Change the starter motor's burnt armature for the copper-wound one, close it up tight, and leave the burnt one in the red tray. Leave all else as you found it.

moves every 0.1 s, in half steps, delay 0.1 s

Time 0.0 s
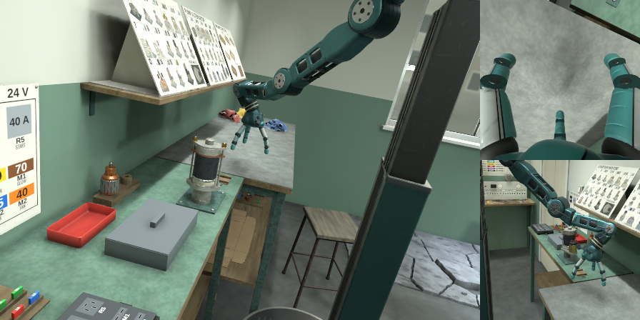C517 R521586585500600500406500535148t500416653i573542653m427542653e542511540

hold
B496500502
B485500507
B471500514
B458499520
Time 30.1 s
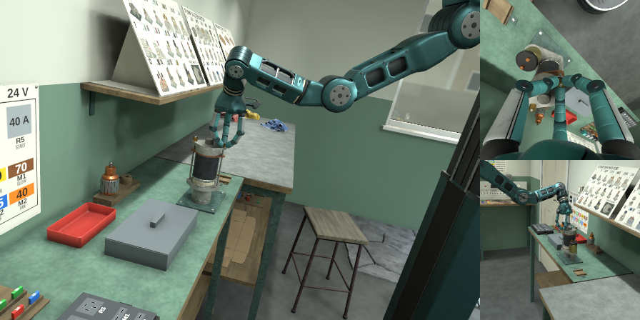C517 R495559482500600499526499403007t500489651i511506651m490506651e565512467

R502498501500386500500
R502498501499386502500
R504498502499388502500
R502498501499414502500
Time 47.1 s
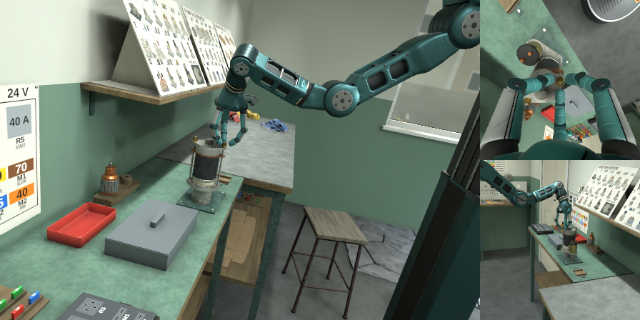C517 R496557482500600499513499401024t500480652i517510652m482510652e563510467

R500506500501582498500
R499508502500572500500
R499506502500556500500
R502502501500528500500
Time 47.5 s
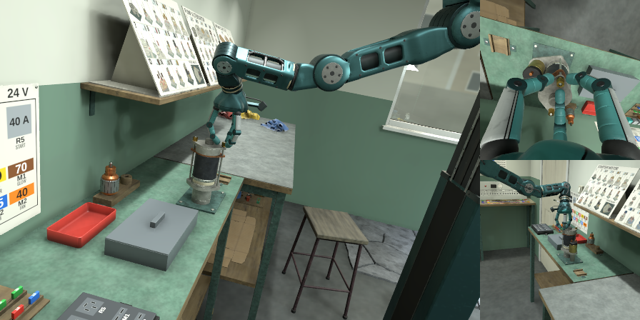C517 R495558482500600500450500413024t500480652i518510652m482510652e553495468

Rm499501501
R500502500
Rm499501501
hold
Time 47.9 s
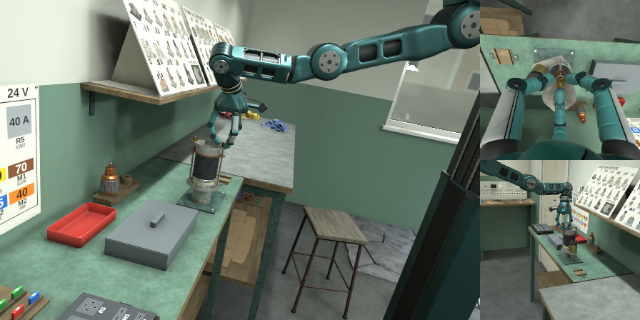C517 R496558482500600500440500420023t500480652i518510652m483510652e550490469

Rt500504501i497498501m503498501
hold
Rt500505500i496498500m504498500
Rt500506500i495497500m505497500
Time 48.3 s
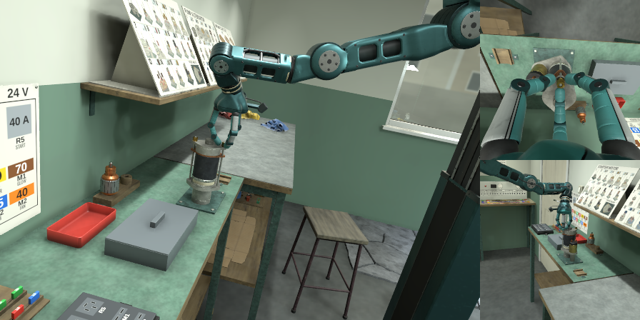C517 R496558482500600500440500420016t500484653i515509653m486508653e550490469

Rt500506500i495497500m505497500
Rt500505500m505497500
Rt500504498i494497497m506497497
Rt500513492i483490489m517490489
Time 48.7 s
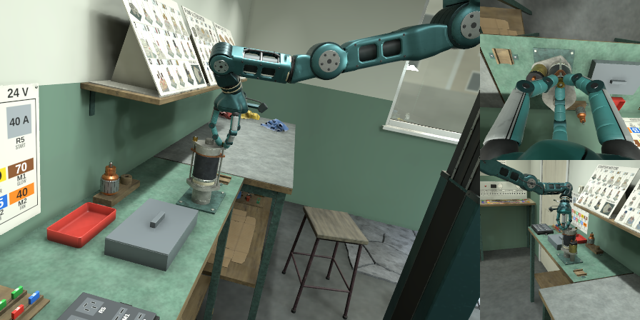C517 R496558482500600500440500420011t500487654i513508654m488507654e550490469

Rt500521486i474485480m526485479
Rt500523485i472484478m528484477
R500498500500488500500t500522486
R500498500500460500500t500521487
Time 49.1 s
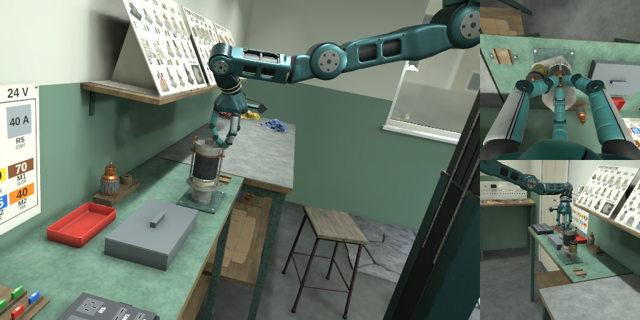C517 R496559482500600500441500419007t500489652i511506652m490506652e550490469

R500498500500428500500
R500498500500404500500m527485479
R500498500500392500500
R502498501500388500500
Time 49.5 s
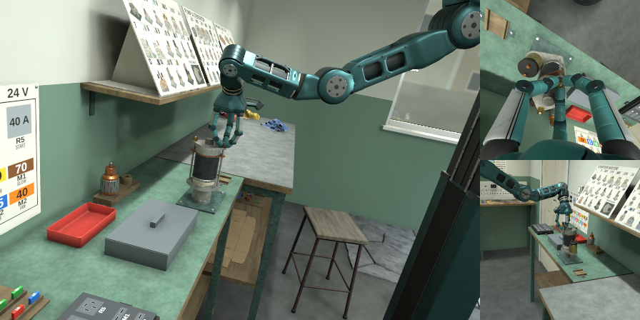C517 R495559482500600500503500400007t500489652i511506652m490506652e561508467

R502498501500388500500
R502498501500388500500
R504498502499388502500
R504498502499386502500
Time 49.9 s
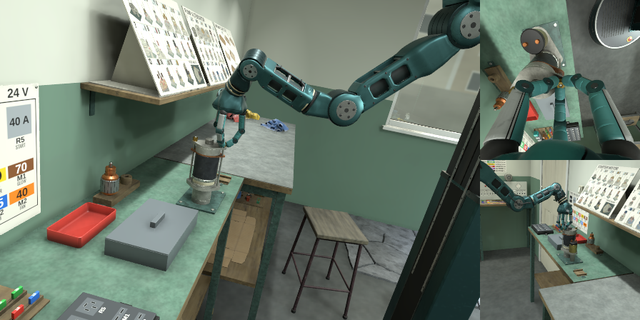C517 R495559481501600500576500435007t500489652i511506652m490506652e572519470

R504498502499408502500
R503498503499452502500
hold
hold
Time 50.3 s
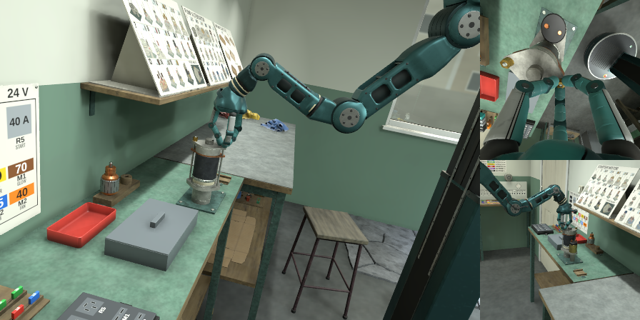C517 R495558481499600501596501473007t500489652i511506652m490506652e575522473

R501498503499506497500t500517490i478487485m523487484
R501496503499512497500t500507497i491495495m509495495
R503494503498512499500t500499500i501500500m499500500
R503492503500512500500t500499500
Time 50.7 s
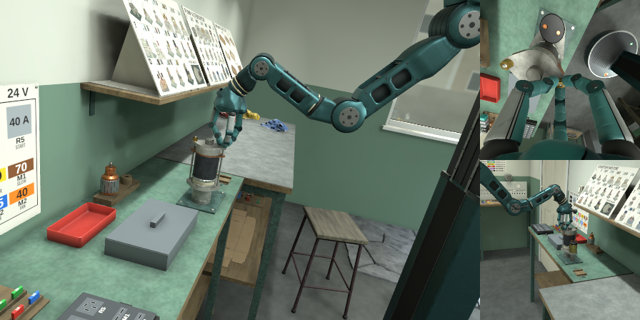C517 R495558481500600500595500468008t500488652i511507652m489506653e575522473

R502490501500526500500t500499499i501501499m499500499
R501492498500546500500t500498499i502501500m500500499
R501496498501576498500t500495500i505503500m497502499
R500500500499600497500t500493501m495503500
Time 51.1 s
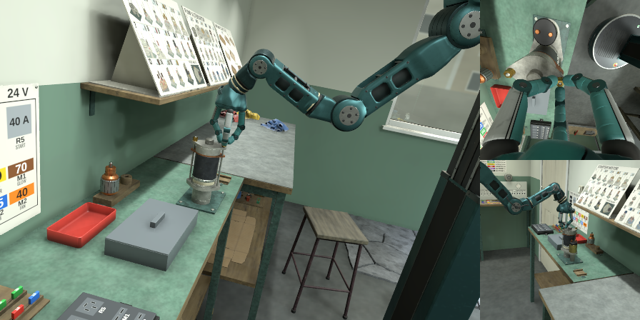C517 R496557482500600500583500445013t500486652i513507652m487508653e573521471

R498500499500610500500
R498500499502612501500i502501501m498501500
R498500499501612498500
R500500500501610498500
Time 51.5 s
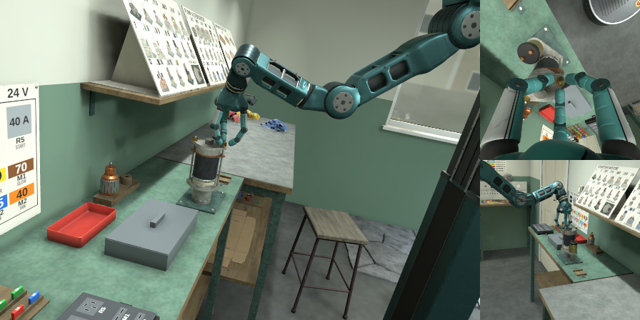C517 R496557482500600499507499400023t500480653i517510652m483510652e562509467

R499502502502596501500
R499506502500578500500
R500508500500568500500
R500504500500548500500
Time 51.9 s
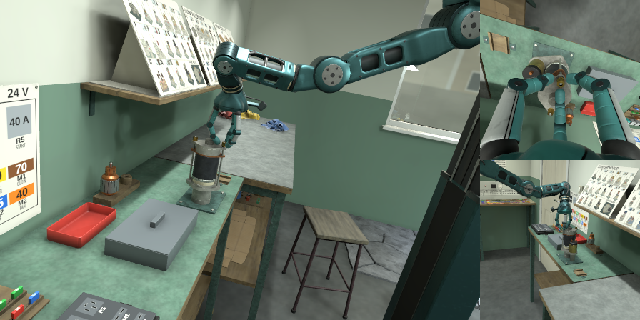C517 R495558482500600500452500412024t500480653i517510653m483510652e554498468

hold
Rm499501501
Rm498501501
Rt500502500i499499500m499500501
Rt500506500i495497500m504498501
